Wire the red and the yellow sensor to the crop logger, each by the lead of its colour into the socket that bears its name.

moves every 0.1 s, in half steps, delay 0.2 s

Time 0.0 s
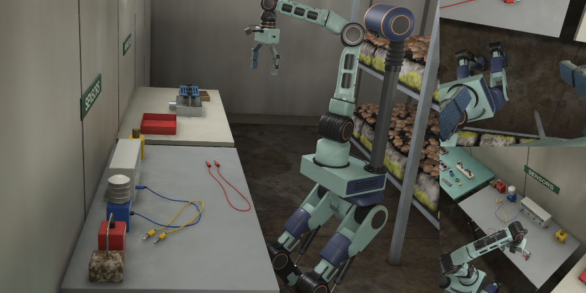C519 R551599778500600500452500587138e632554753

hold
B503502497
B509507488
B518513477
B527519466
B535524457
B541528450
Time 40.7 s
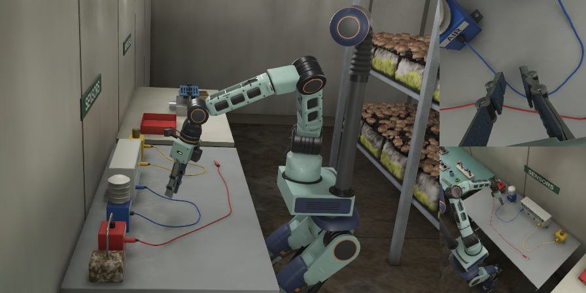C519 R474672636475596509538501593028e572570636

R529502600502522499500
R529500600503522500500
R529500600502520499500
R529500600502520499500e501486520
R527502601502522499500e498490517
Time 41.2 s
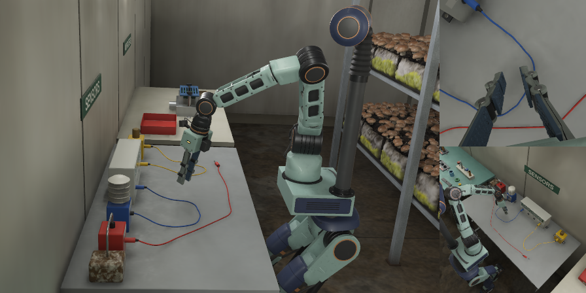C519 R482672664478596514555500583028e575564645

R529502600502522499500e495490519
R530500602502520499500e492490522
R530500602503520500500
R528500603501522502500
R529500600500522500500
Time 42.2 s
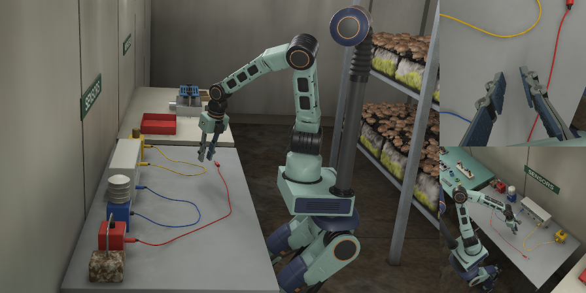C519 R498672721485597521583501555028e567558662

R529506600503522500500
R527510598502520499500
R526516594500520500500
R522520579501516502500
R520522563503514500500
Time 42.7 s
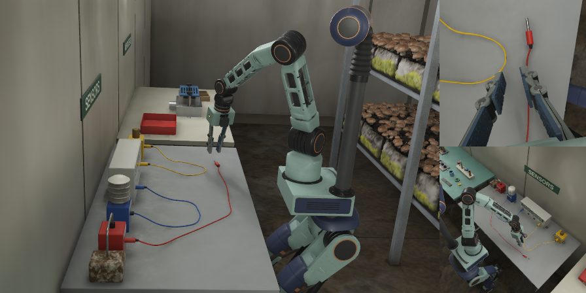C519 R506674748491597523593500538028e555558675

R514518543503510500500
R506510523
R503504510
R501502504500500500500
hold
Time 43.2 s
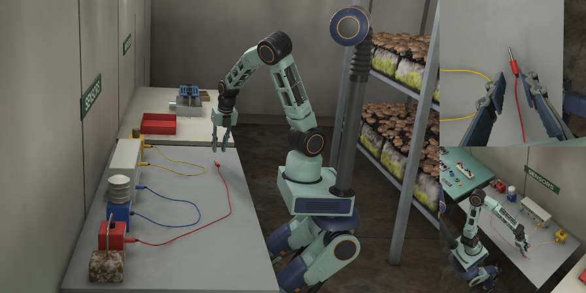C519 R509678761492597525596500529028e549560681

hold
hold
R500516500
R500536500500498500500
R500554500500496500500
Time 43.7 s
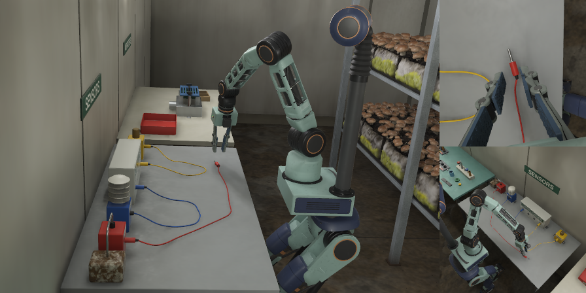C519 R510680761492597525596500529028e548561681

R500562500500496500500
R500554500
R500538500
R500524500
R500518500
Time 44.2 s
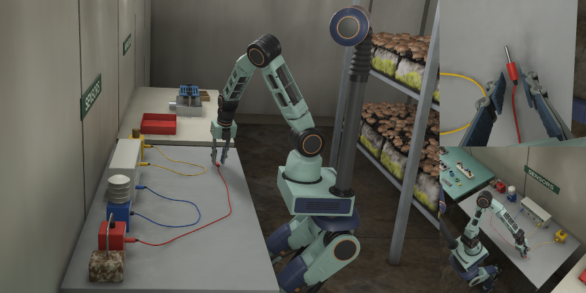C519 R510694761492597525595500532027e540564687

R500510500
hold
R500502500500498500490
R500502500500498500490
R500502500500500500490
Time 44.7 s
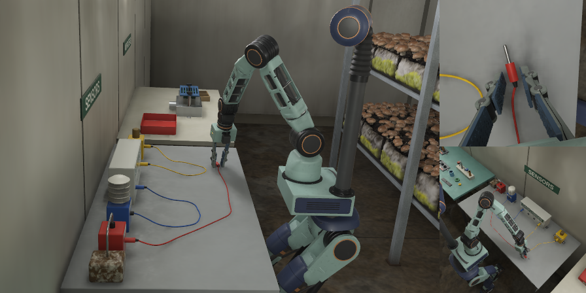C519 R510696761492597525595500532027e539565689

R500502500500500500479
hold
hold
hold
hold
